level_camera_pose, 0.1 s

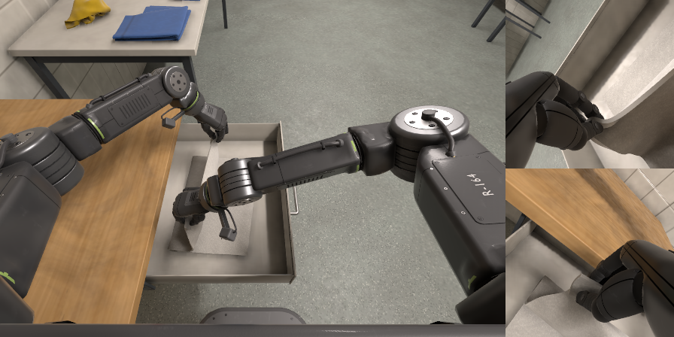R -139 524 217, -11 99 1, -99 -11 9, 0, tips 15 39 102, 16 50 106, 4 44 104, -11 42 103, -23 43 92. L -108 524 473, -10 98 16, -99 -11 9, 0, tips 16 -41 102, 20 -48 106, 3 -43 104, -10 -41 102, -23 -42 91. Base. Head 0 55. Camera 1334, 0 82 57, 100 0 0
R465631304489599501401489509000t500500500i500500500m500500500r500500500l500500500 L473631368490598516401489509000t500500500i500500500m500500500r500500500l500500500 B500500500 E500500

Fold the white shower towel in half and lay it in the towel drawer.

R468634304488599501401488509000t502523486i501479491m500495498 L476634368488598516401486509000t501476485i496519491m501505498
